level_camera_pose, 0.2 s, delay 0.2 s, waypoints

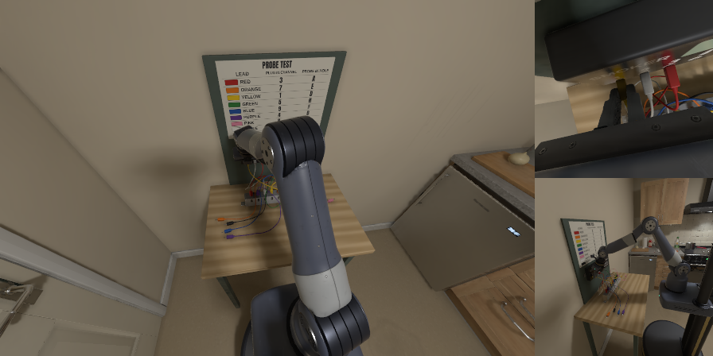R -92 542 645, -7 89 45, 99 0 15, 12. Base. Head -8 45. Camera 1609, 0 71 71, 100 0 0
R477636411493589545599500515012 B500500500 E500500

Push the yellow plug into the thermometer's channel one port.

R477636411493589545599500515020 B500500501
